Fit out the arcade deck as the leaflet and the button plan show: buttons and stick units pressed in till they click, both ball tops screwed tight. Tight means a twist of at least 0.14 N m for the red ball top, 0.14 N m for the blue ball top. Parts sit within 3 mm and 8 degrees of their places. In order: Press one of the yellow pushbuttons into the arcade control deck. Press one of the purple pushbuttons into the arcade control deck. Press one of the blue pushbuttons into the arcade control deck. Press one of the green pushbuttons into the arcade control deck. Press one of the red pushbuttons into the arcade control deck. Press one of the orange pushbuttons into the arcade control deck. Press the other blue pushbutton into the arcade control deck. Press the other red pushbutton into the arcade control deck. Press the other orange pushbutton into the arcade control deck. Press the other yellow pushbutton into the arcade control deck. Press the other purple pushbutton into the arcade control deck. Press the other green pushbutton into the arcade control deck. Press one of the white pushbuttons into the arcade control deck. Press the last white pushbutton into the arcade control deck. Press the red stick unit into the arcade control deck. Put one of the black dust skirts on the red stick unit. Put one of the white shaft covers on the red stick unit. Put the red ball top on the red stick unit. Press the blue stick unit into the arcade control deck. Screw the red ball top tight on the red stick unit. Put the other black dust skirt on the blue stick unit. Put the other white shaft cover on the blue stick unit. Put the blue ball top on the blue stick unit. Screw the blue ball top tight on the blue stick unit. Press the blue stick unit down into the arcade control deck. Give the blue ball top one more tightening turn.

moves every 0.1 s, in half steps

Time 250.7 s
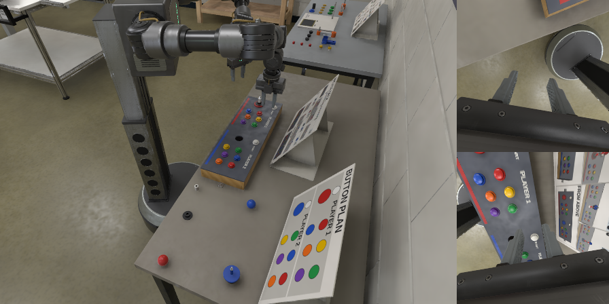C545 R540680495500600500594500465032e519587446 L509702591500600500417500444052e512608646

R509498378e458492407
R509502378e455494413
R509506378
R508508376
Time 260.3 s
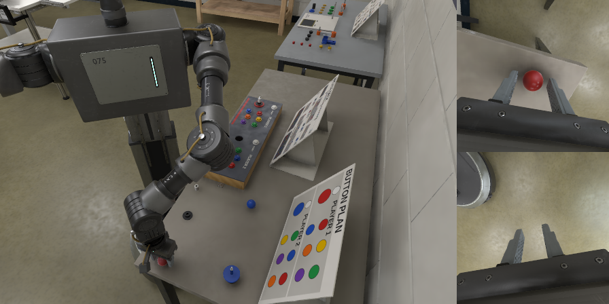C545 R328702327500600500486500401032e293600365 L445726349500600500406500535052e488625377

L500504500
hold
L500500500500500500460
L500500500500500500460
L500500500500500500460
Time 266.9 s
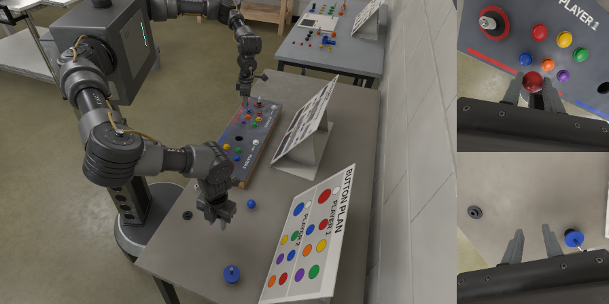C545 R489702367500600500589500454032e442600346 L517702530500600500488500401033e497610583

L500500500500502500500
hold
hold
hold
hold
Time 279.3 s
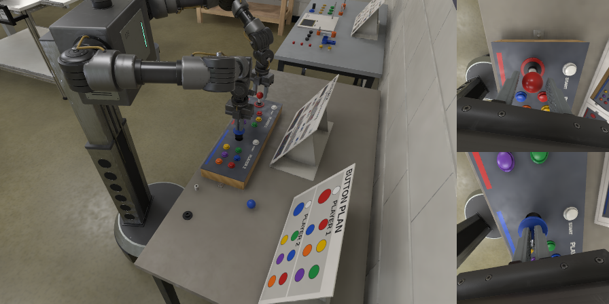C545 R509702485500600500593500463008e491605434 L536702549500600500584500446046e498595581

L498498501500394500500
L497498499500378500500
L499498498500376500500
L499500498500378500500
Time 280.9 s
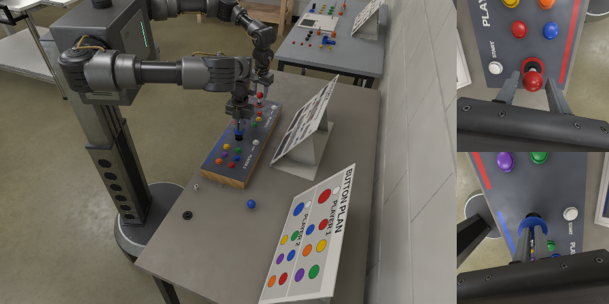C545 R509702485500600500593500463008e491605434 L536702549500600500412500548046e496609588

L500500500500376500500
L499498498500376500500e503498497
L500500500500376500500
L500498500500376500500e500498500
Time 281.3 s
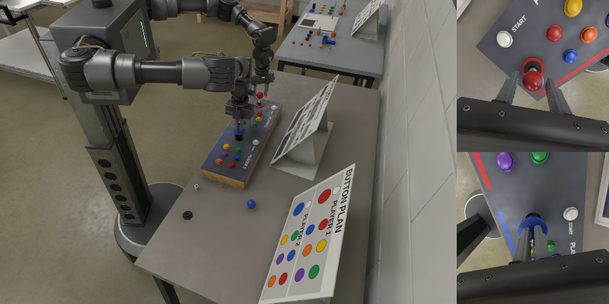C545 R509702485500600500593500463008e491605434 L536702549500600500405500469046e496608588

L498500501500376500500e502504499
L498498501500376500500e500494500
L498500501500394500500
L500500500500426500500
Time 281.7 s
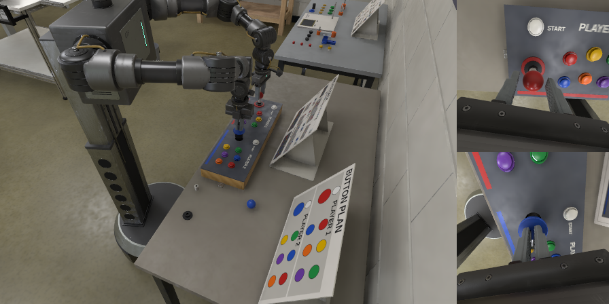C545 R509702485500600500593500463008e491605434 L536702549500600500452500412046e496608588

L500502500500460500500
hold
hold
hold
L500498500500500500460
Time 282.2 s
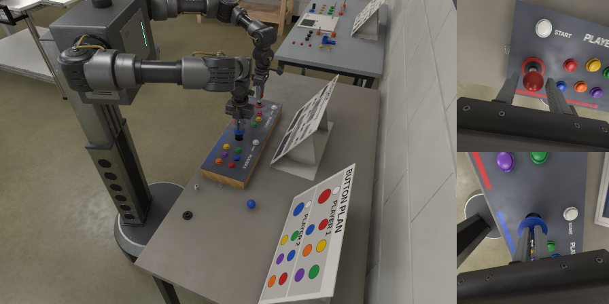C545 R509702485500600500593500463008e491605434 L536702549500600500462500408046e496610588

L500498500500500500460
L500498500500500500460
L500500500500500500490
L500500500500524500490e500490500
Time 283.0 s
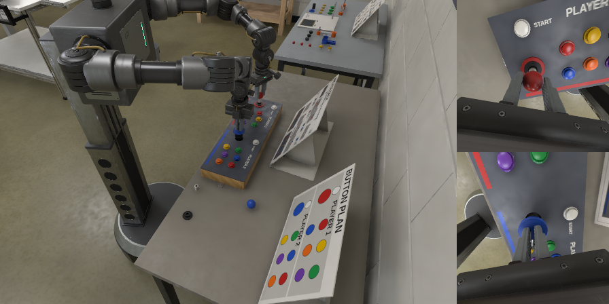C545 R509701485500600500593500463008e491605434 L536702549500600500418500443033e496606587

L500504500500628500500
L500504500500628500500
L500504500501628502500
L500504500500628500500e506470484
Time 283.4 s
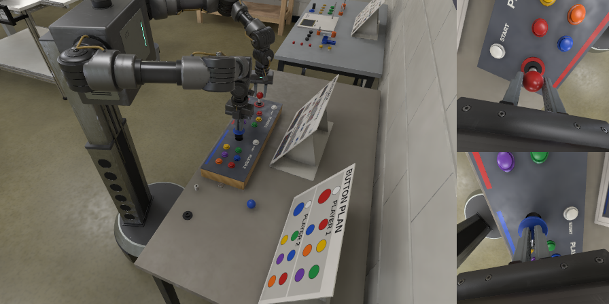C545 R509702485500600500593500463008e491605434 L536702549500600500403500523033e497601585

L500504500500628500500
L500504500500626500500e505482491
L500504500502626499500e500500496
L498504501500628500500e500506504
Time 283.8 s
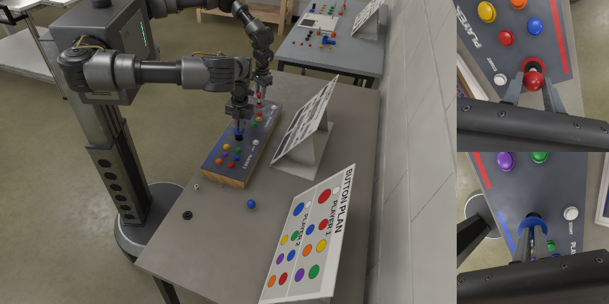C545 R509702485500600500593500464008e491605434 L536702549500600500452500588033e498597583

L498504501500628500500e501502502
L498504501500628500500e500502500
L498504501502628499500e499506498
L500504500500628500500e500506500
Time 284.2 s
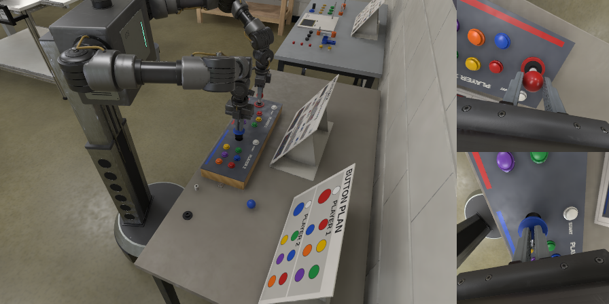C545 R509702485500600500593500463008e491605434 L536702549500600500534500594033e498597583

L501504502500628500500e501506502
L499504503502626499500
L499504503502628499500e502500499
L501504502502628499500e501506502
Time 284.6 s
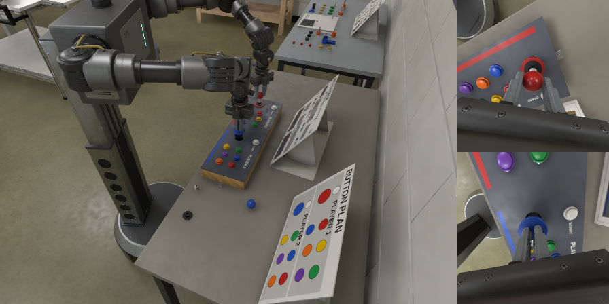C545 R509702485500600500593500463008e491605434 L536702549500600500592500538033e498597583

L501504502500628500500
L501504502500628500500e500502496
L501504502502628499500
L501504502502610499500
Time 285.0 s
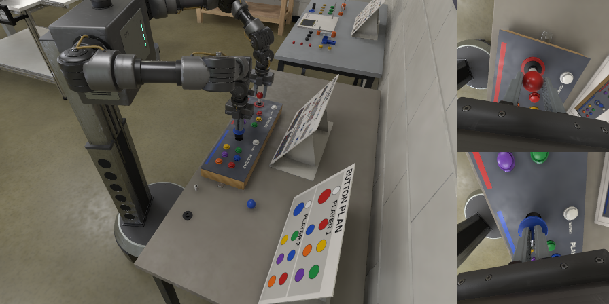C545 R509702485500600500593500463008e491605434 L536702549500600500590500457033e498597582

L501504502500580500500
L501504502500546500500
L501504502500522500500
hold
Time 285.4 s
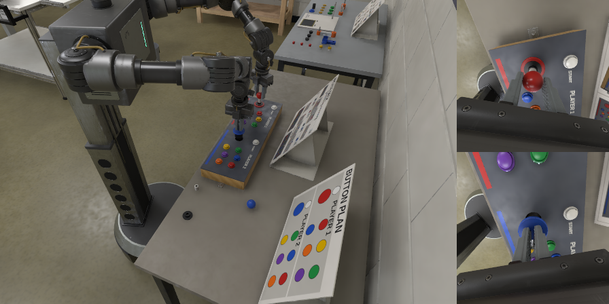C545 R509702485500600500593500463008e491605434 L536702549500600500567500426033e498594581

hold
hold
L501504502500498500514
L501504502500498500513
hold
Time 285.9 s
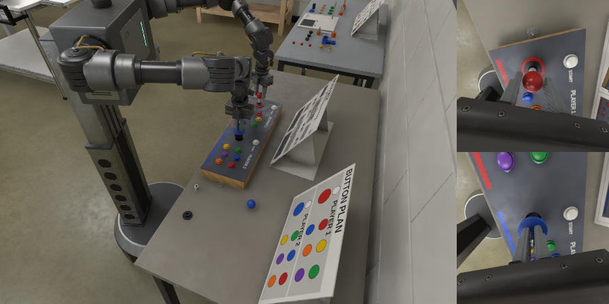C545 R509702485500600500593500463008e491605434 L536703549499600500566500425045e498594581

hold
L499498498499474498500
L497496499501430497500
L497496499500392500500
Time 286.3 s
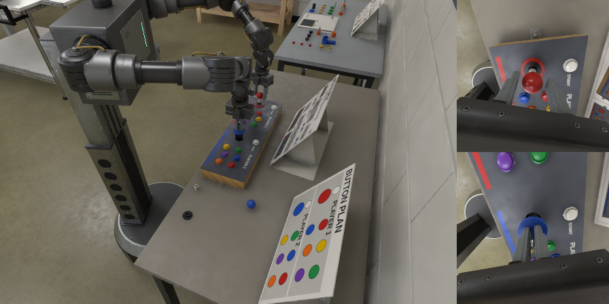C545 R509702485500600500593500463008e491605434 L536703549500600500579500439046e498596582

L500498500500376500500
L500498500500372500500
L500500500500374500500
L499500498500372500500
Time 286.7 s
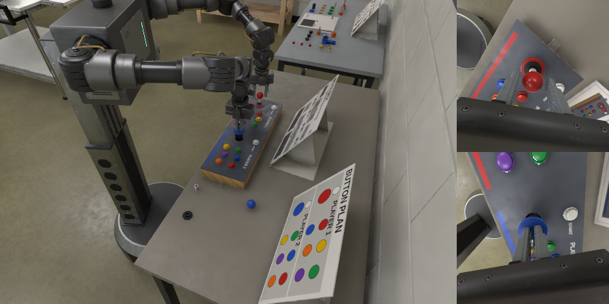C545 R509702485500600500593500463008e491605434 L536702549500600500599500516046e497601585

L500500500500372500500
L498500501500374500500
L500500500500374500500
L500500500500374500500
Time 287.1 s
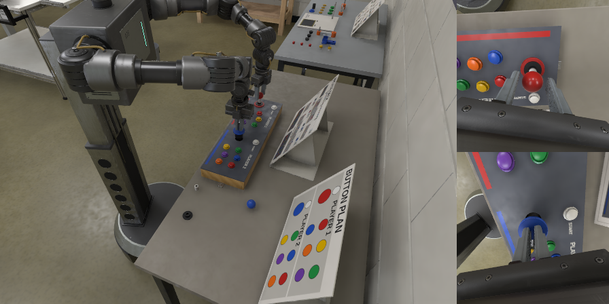C545 R509702485500600500593500463008e491605434 L536702549500600500554500584046e496607587

L499500498500372500500e497514503
L497500499500372500500
L497500499500372500500e502500499
L498500501500372500500
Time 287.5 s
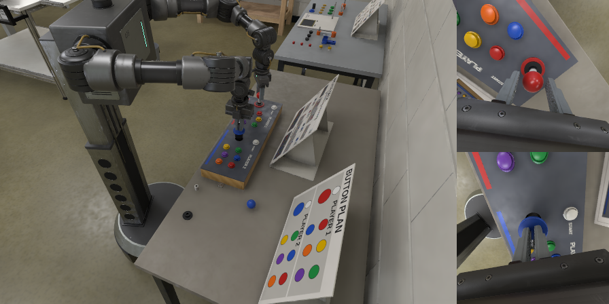C545 R509702485500600500593500463008e491605434 L535702549500600500473500596046e496609588

L500498500500374500500e505492496
L500500500501372502500
L502498499500372500500e501494497
L498500501500372500500e502500499
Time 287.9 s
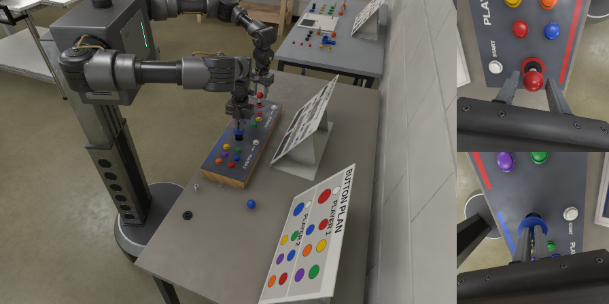C545 R509702485500600500593500463008e491605434 L536702549500600500411500545046e496609588

L500500500502374499500e501498497
L498500501500374500500
L499500498500372500500e500516500
L500500500500372500500e498506501
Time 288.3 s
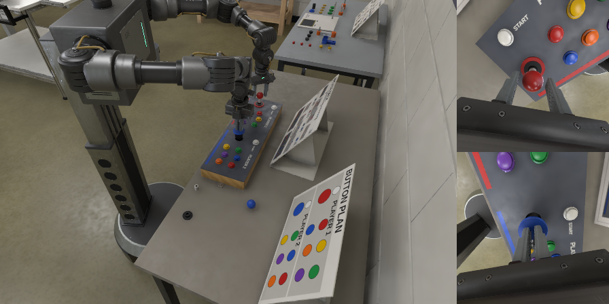C545 R509702485500600500593500463008e491605434 L536702549500600500407500464046e495610588

L500500500500372500500e503498497
L500500500500390500500e503486497
L500498500500420500500e503482497
L499498498500452500500
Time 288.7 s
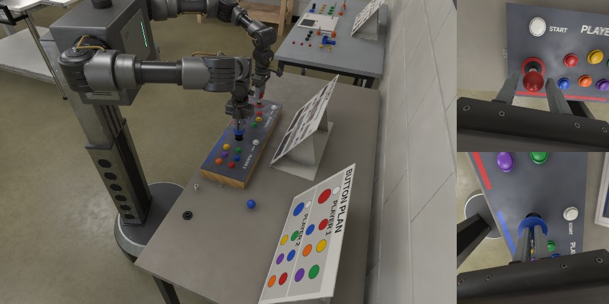C545 R509702485500600500593500463008e491605434 L536702549500600500454500411046e496609588

hold
hold
hold
L500498500500500500460
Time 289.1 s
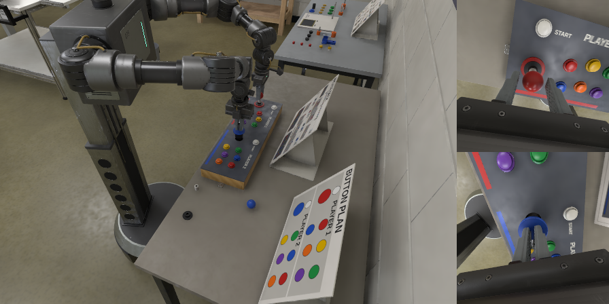C545 R509702485500600500593500463008e491605434 L536702549500600500462500407046e496608588

L500498500500500500460
L500498500500500500460
L500500500500500500490
L500500500500508500490
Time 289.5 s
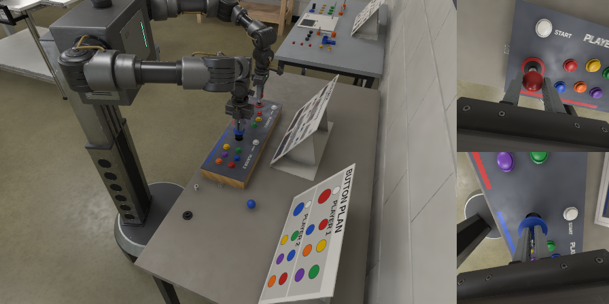C545 R509702485500600500593500463008e491605434 L536702549500600500463500407033e496608587

L500500500500546500490
L500502500500590500500
L500502500500620500500e505472491
L500504500500628500500
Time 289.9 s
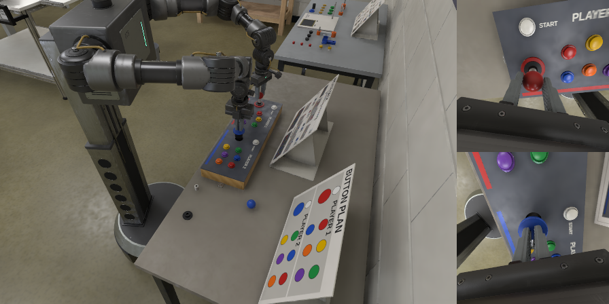C545 R509702485500600500593500463008e491605434 L536702549500600500424500435033e496606587

L500504500500628500500
L500504500500628500500
L500504500500628500500e505472487
L500504500500628500500
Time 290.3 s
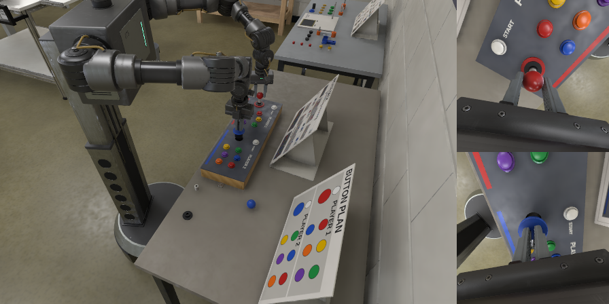C545 R509702485500600500593500463008e491605434 L536702549500600500401500513033e497601585

L500504500500628500500e502484490
L500504500500628500500
L500504500501626502500e503500497
L498504501500626500500e501502502
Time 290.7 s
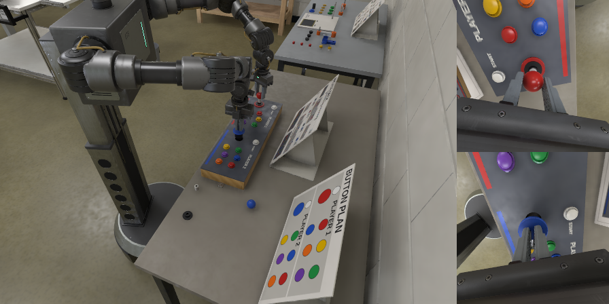C545 R509702485500600500593500464008e491605434 L536702549500600500443500582033e498597583

L498504501500628500500e499506503
L498504501500628500500e500502500
L498504501500628500500e500504500
L498504501500628500500
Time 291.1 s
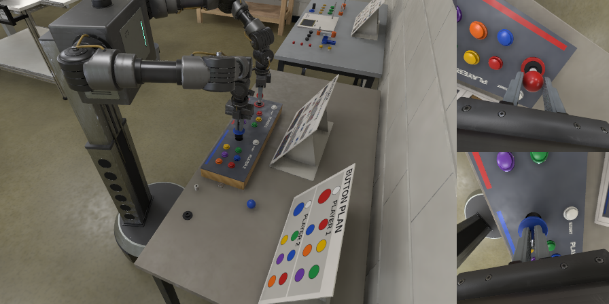C545 R509701485500600500593500463008e491605434 L536702549500600499523500597033e498598583

Re502500499 L498504501502628499500e501504497
L498504501502628499500e499504498
L498504501500628500500e498508501
L499504503500626500500e499502498
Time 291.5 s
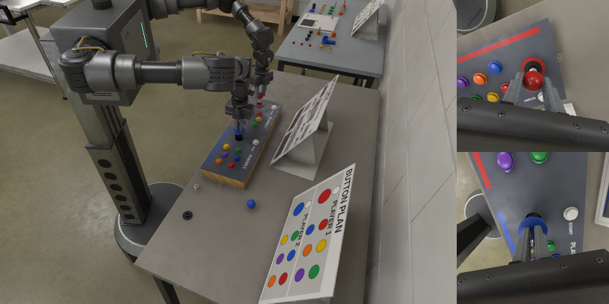C545 R509702485500600500593500464008e491605434 L536702549500600500588500548033e498597583

L499504503500626500500e500504500
L499504503502628499500e502500499
L501504502502628499500
L501504502500622500500
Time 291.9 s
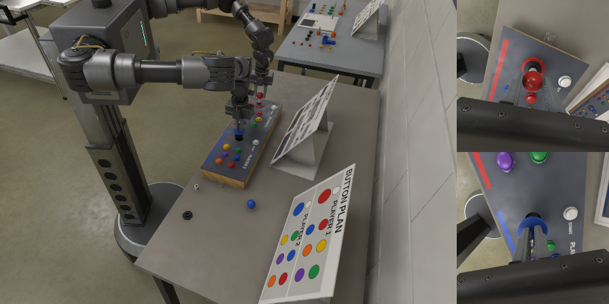C545 R509702485500600500593500463008e491605434 L536702549500600500594500467033e498597582

L501504502500596500500
L501504502500566500500
L501504502500532500500
hold
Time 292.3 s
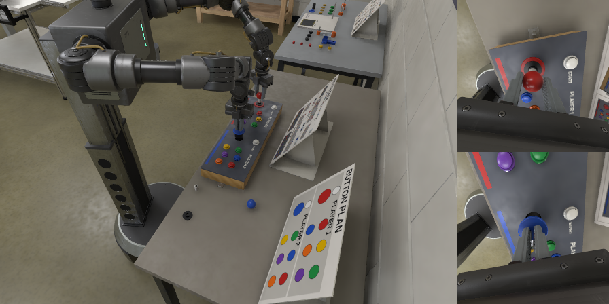C545 R509702485500600500593500464008e491605434 L536703549500600500568500426033e498594580

hold
hold
L501504502500500500515
L501504502500500500513
hold
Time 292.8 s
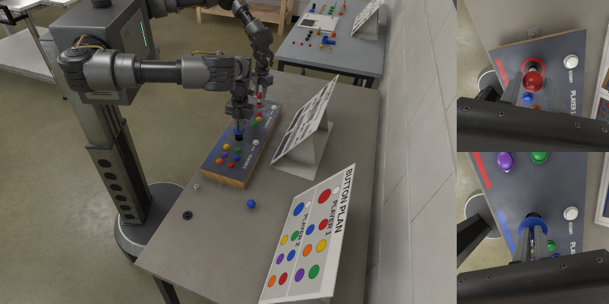C545 R509702485500600500593500463008e491605434 L535703549500600500567500426045e498594580

hold
L499498498500474500500
L497496499502430499500
L499496498502392499500
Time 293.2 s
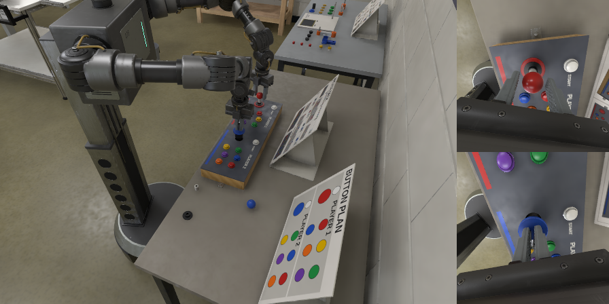C545 R509702485500600500593500463008e491604434 L536703549500600500579500439046e498595581

L500498500500374500500
L500500500499372498500
L498500501499372498500
L500498500500372500500
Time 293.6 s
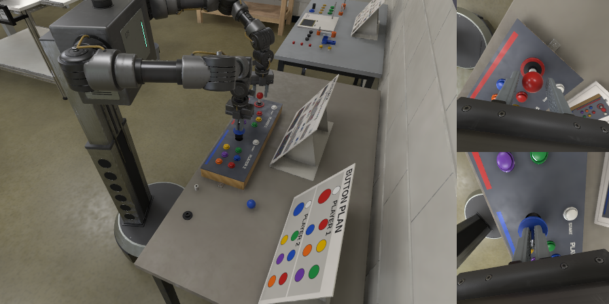C545 R509702485500600500593500463008e491605434 L536703549500600500599500517046e497600585

L500500500500372500500
L500500500500374500500
L498500501500374500500
L497500499500374500500
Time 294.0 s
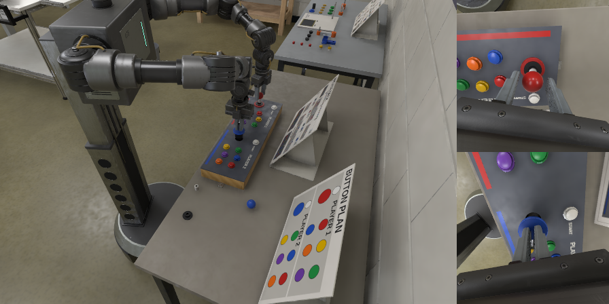C545 R509702485500600500593500463008e491605434 L536703549500600500554500584046e496606587

L499500498500372500500
L500500500500374500500
L500500500500372500500e497512503
L500500500500372500500e500502500
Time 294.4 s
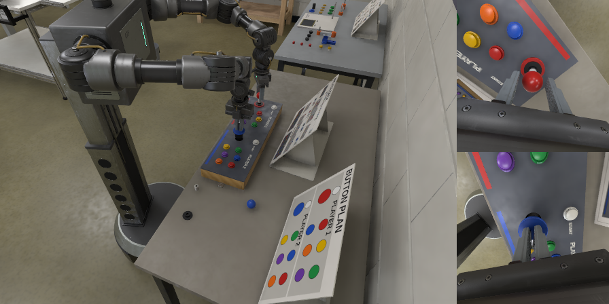C545 R509702485500600500593500463008e491605434 L536703549500600499474501596046e495611588

L499500498500372500500e503498497
L499498498500372500500e500500500
L497500499500372500500e502498499
L498500501501372502500
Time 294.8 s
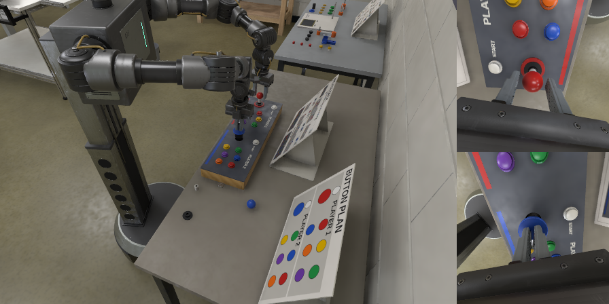C545 R509702485500600500593500464008e491605434 L536703549500600500410500544046e495610588

L500500500500374500500e503498497
L500500500500372500500
L500500500500374500500e503496497
L498500501500372500500e500500500
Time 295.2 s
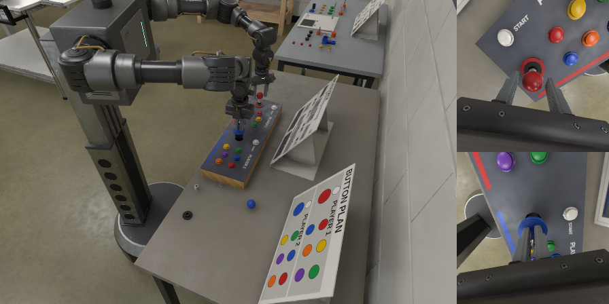C545 R509702485500600500593500463008e491605434 L536703549500600500407500463046e495611588

L500498500500374500500e500492500
L500500500500390500500
L500498500500422500500
L498500501500456500500
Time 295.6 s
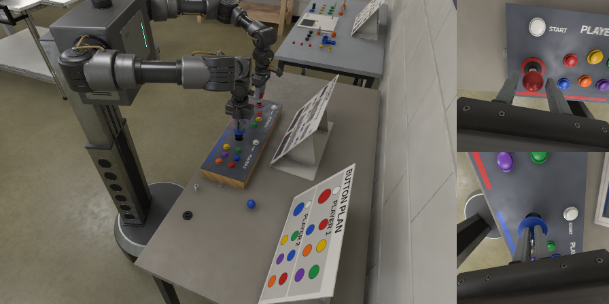C545 R509702485500600500593500463008e491605434 L536703549500600500453500412046e495611588

hold
L499500498
L499500498500500500500
L499500498500500500460
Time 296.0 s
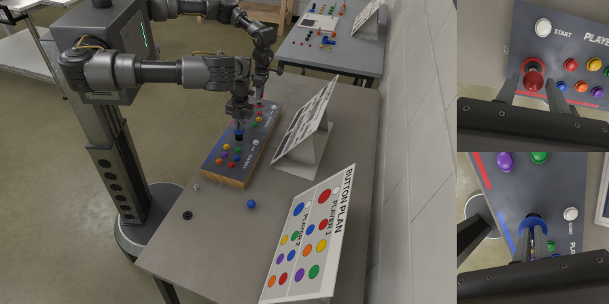C545 R509702485500600500593500463008e491605434 L536703549500600500461500408046e495612588

L500500500500500500460
L500498500500500500460
L500498500500500500460
L500498500500500500466
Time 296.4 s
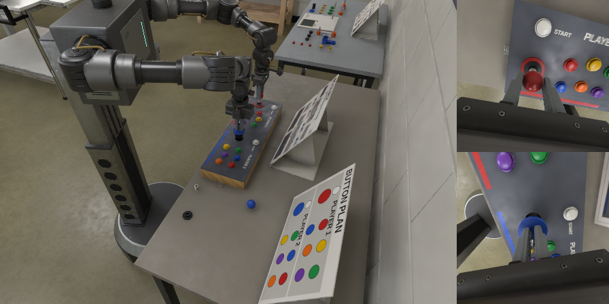C545 R509702485500600500593500463008e491605434 L536703549500600500461500408033e495612588

hold
L500498500500508500500
L500500500500546500500
L500500500500590500500e503478497
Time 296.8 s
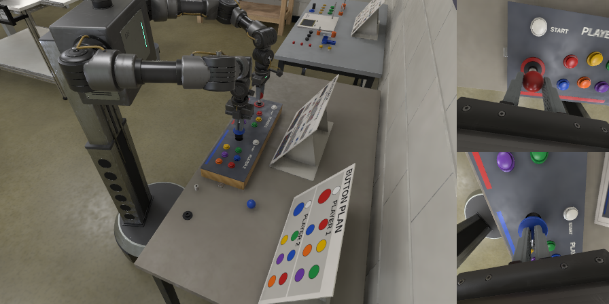C545 R509702485500600500593500463008e491605434 L536703549500600500445500416033e495612588

L500502500500618500500
L500502500500626500500
L500502500500628500500
L500502500500628500500e505470491
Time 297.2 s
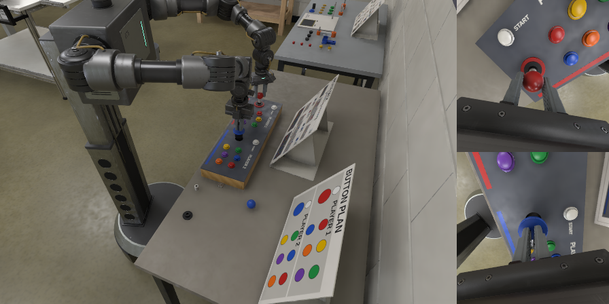C545 R509702485500600500593500463008e491605434 L536703549500600500401500483033e496607587

L500502500500628500500
L500502500500626500500
L500502500500626500500
L500502500500628500500e504472485
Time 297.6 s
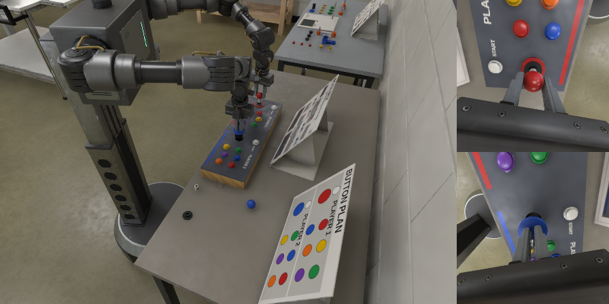C545 R509702485500600500593500463008e491605434 L536703549500600499421500562033e497601585

L498502501500628500500
Re500496500 L498502501502628499500e503484488
Re500496500 L498502501502626499500e501500497
L498502501500626500500
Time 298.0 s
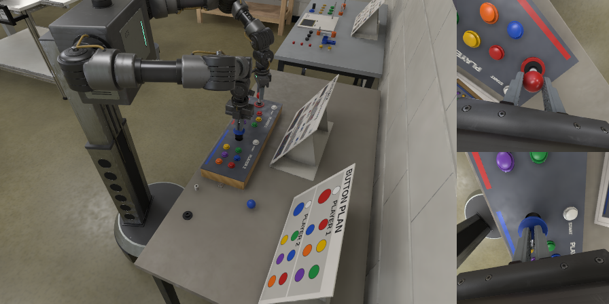C545 R509702485500600500593500463008e491604434 L536703549500600500493500600033e498598583

L498502501500626500500
L498502501502628499500e500504500
L498502501502628499500e498512505
Re502500499 L498502501500628500500e498512505
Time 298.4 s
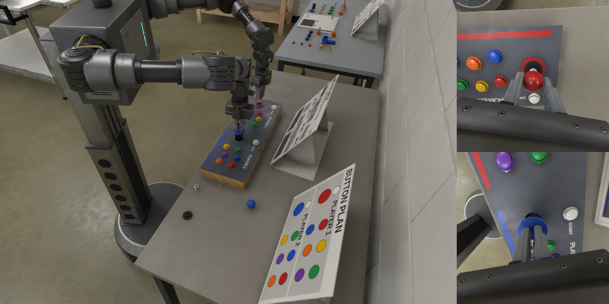C545 R509702485500600500593500463008e491604434 L536703549500600500570500572033e498598583

Re500496500 L498502501500628500500e500506500
Re499504498 L498502501502628499500e500504500
L499502503500628500500
L499502503500626500500e500500500
